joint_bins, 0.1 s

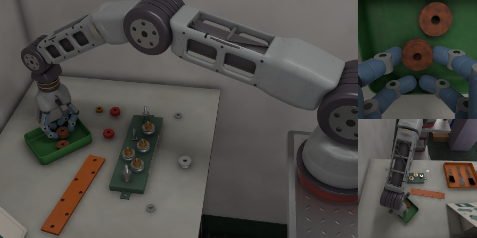R joints 16 75 48 0 57 -63, 952 -212 33, -1 1 -100, 69 72 0, 30, tips 19 -23 146, 18 23 146, -18 9 142, -18 -9 142. Torso joints 506. Base. Camera 441 735 972, 13 -73 -67, -99 -16 -2

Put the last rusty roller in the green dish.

128 130 127 128 128 128 31 128 128 128 128 128 128 128 128 128 128 128 128 128 128 128 128
